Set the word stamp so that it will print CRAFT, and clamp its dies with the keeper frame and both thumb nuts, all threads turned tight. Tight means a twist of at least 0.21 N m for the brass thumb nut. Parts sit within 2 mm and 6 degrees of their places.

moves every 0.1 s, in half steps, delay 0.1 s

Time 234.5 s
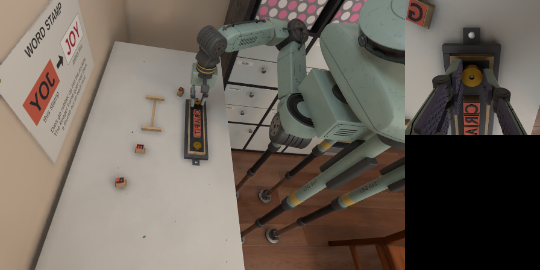C553 R522652400500600500599500485025e600599445

R500502500500516500509
R500502500500452500500
R500500500500412500500
R500500500500394500500e478548514
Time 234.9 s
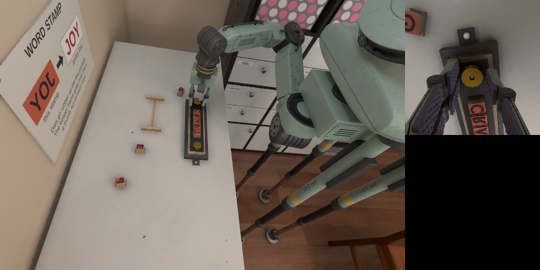C553 R522652400500600500600500505034e598606447

R498500501500390500500e492518506
R500500500502390499500e500504503
R500500500502388499500e500498500
R500502500500386500500e500496497
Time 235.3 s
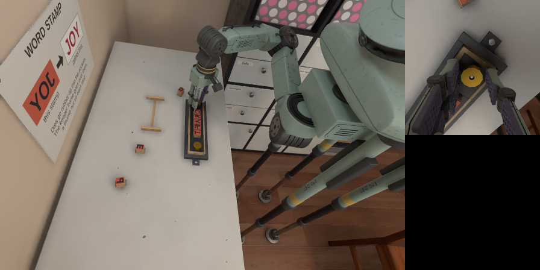C553 R522652400500600500571500570034e597609448

R498500501500388500500e500500500
R500500500500390500500e502496499
R500500500502388499500e496504501
R500500500502390499500e498502501
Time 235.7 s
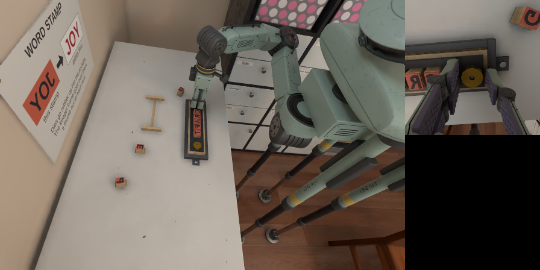C553 R522653401500600500496500600034e597608448

R499500498500388500500e498504501
R500500500500386500500e499498498
R500500500500388500500e500494497
R500500500500390500500e496500498
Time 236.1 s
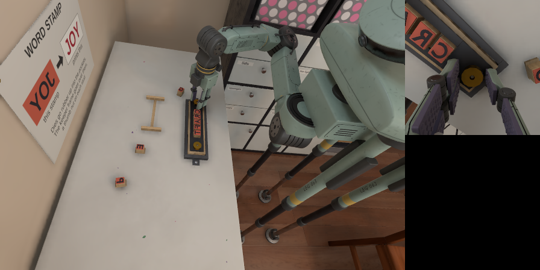C553 R522653400500600500417500556034e597609448

R500500500500388500500e498496497
R500500500500390500500e496500498
R500500500502388499500e499496498
R500500500500386500500e494504499
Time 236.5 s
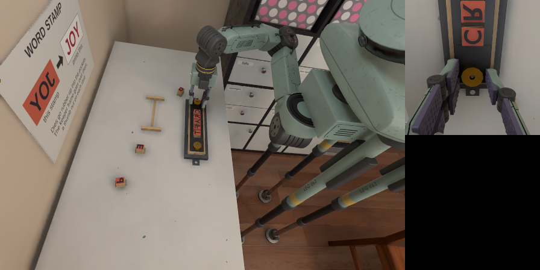C553 R522653400500600500403500476034e596609448

R500500500500388500500e498504501
R500500500500386500500e500500500
R502500499502386499500e497500500
R502500499500390500500e503494498
